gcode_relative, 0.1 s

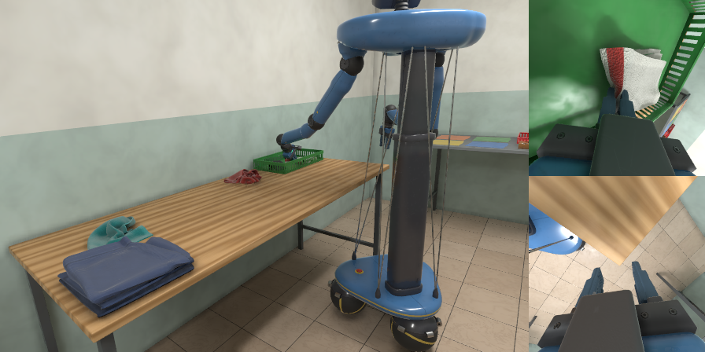R 401 -170 131, 15 4 -99, 99 -1 15, 50. L 640 353 36, 45 -50 -74, 46 -58 67, 9. Base. Camera -1434 937 505, 95 -17 -26, -19 -98 -5

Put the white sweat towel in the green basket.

T2 G91 G1 X-1.3 Y1.9 Z-0.2 A0.0 B0.0 C0.0 S6.0
